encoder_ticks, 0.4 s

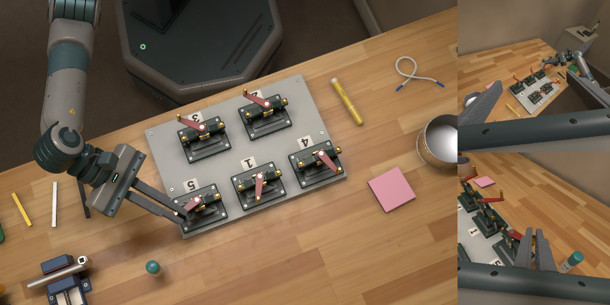R joints -5 24 56 95 -114 78 -55, 467 -666 941, 83 12 -55, 14 -99 0, 7. L joints 60 17 -30 103 -89 82 6, 599 -54 1322, 0 -89 -45, -89 -21 41, 128. Torso joints 861. Camera 674 -768 2064, -17 22 -96, 83 55 -2
1989,2316,2689,3129,747,2939,1423,7,2727,2246,1710,3224,1035,2985,2118,128,861

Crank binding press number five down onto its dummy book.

1946,2265,2717,3216,753,2960,1440,0,2727,2248,1711,3225,1037,2986,2119,128,860
